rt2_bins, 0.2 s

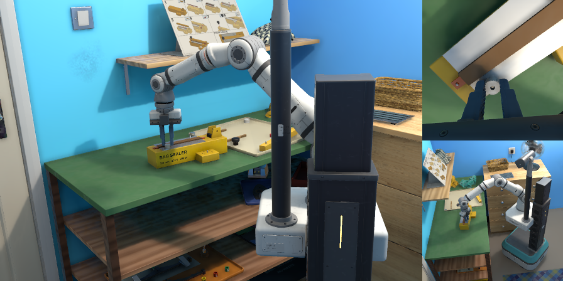R 336 580 93, -1 -1 -100, 12 -99 0, 19. Base. Camera -1305 112 624, 94 17 -30, 17 -98 -5

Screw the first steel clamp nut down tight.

0 128 128 128 127 127 38 255 128 128 128
